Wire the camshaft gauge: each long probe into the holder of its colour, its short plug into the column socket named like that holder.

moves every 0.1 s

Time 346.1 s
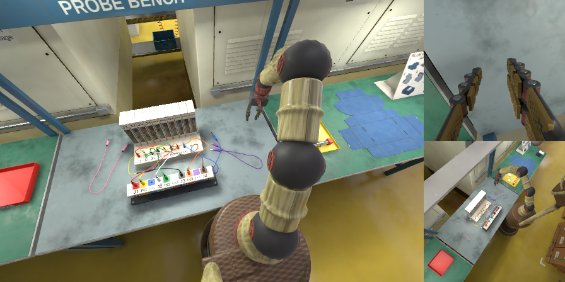C559 R563703416496600502401496511039e556562338

R535495504501535499500
R535495503501535499500
R535495502502535499500
R534495502502535498500
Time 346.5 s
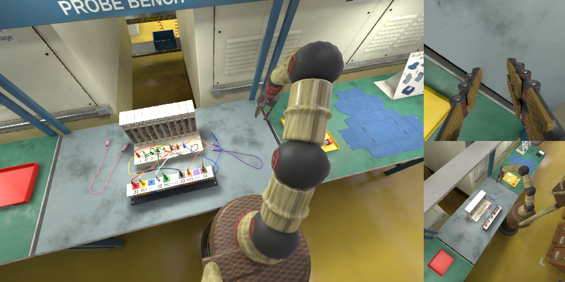C559 R577702418499600505418496557039e563562338

R533495502502535498500
R533495502501535499500
R532495501501535499500
R531495501501535498500
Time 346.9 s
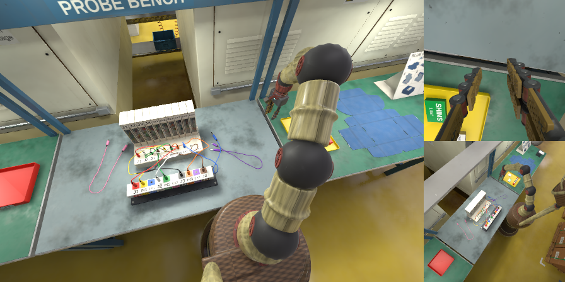C559 R593700420503600506460496592039e568564337

R529496500502534497500
R527496499502534497500
R526495499501535498500
R525495499501535498500
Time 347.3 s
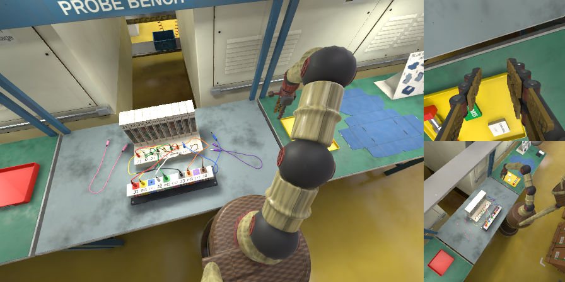C559 R604699420509600504508496600039e572565338

R523496498500535498500
R521497497500535498500
R519498497500535498500
R517497497500535497500
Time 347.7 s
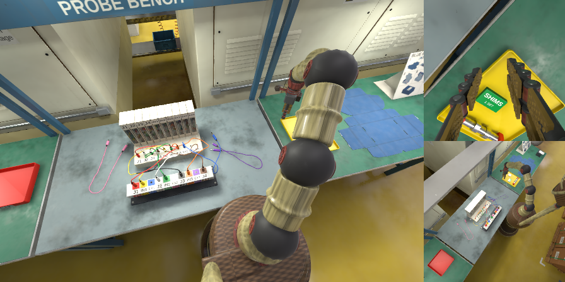C559 R612699419512599498554495584039e575568339

R514498497500535498500
R511498497500535498500
R508498497500535498500
R505499496500534498500
